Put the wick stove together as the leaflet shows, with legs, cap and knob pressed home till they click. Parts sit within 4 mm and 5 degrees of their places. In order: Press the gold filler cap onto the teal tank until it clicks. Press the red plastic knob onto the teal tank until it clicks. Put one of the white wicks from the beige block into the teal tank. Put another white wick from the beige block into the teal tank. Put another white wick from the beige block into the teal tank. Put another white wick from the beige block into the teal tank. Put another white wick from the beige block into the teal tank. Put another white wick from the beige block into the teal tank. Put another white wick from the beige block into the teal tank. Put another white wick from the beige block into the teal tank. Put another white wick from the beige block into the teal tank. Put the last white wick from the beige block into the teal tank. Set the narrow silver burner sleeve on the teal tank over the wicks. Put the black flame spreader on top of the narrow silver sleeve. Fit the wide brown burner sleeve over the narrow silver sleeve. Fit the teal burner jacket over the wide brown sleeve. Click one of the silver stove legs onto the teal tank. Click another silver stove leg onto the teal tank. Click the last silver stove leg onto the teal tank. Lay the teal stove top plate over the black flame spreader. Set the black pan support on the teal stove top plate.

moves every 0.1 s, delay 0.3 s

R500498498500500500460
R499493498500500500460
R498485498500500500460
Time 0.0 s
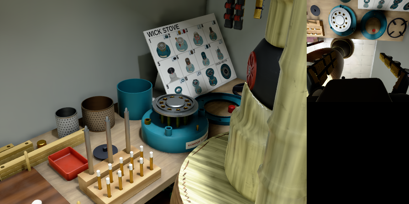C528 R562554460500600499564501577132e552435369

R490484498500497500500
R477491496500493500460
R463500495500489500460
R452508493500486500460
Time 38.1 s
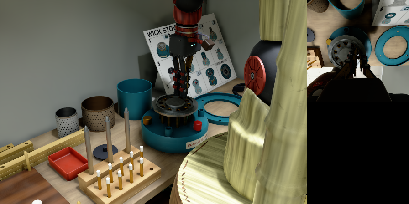C528 R523607471498600501571501571008e538455407

hold
hold
hold
hold
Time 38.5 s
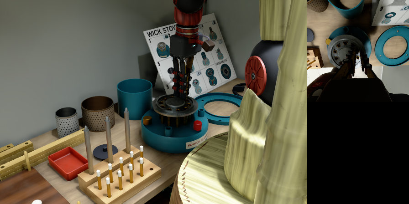C528 R523607471498600501571500571014e538454408

hold
hold
R500498497
hold
R500498498
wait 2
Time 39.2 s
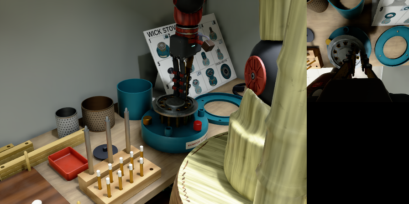C528 R523607471498600501571500571014e538454408

R500488499500500500504
R500477497
R500473488
R499478477500499500500
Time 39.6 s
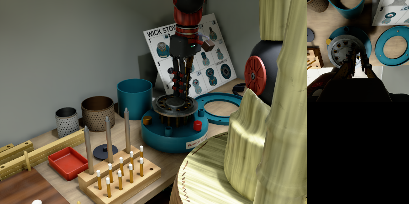C528 R523607470498600502571500571014e538454408

R496486463499497499500
R492494453499496499500
R487500449499496500500
R483504449499496500500
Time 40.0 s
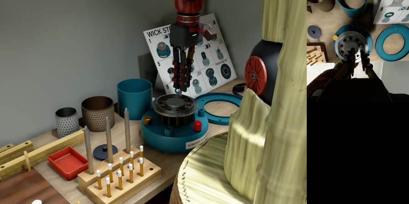C528 R523598464498600502570500572018e539449399

R479508450499496500500
R475511453499496500500
R471513456499496500500
R468515458499496500500
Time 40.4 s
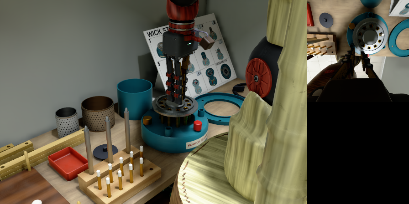C528 R518598445499600501566500575018e538444386

R467516463499496500500
R468517469499496501500e475508505
R476517479e478508509
R485514488499499501500e483508509
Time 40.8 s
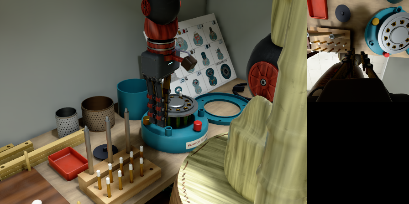C528 R506604426501600501561499579018e532444380

R494508495e491506507
Re497502504
R501499500
hold
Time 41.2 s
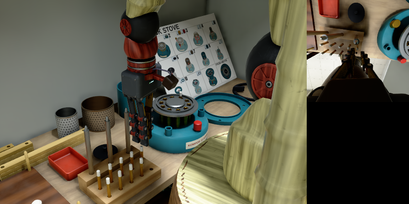C528 R495612416501600501558499581018e523447382

hold
hold
R500499501
R501499501
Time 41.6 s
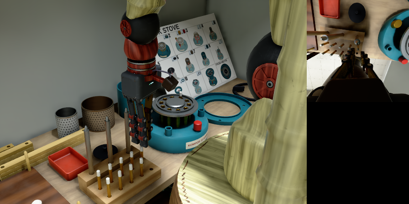C528 R494612416500600500558500581018e523448383

R501499501
hold
hold
hold
